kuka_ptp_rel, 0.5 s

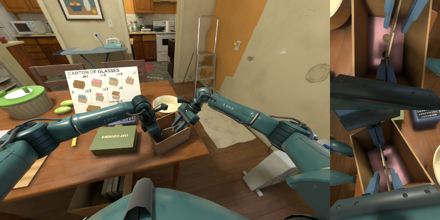R joints 57 43 -61 88 -79 78 -66, 476 -132 835, -12 60 -79, 98 20 0, 30. L joints 73 17 -83 91 -105 76 -5, 458 -36 820, 6 -27 -96, -98 -21 0, 2. Torso joints 329. Base. Head -9 40. Camera 113 -14 1267, 76 -12 -64, -16 -99 0

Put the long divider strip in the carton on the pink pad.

R: PTP_REL {A1 -2.18, A2 3.55, A3 0.44, A4 6.46, A5 -2.51, A6 -5.61, A7 8.70}
L: PTP_REL {A1 0.29, A2 -0.32, A3 0.18, A4 -2.33, A5 2.44, A6 0.06, A7 -9.57}
L: GRIP(0.2)
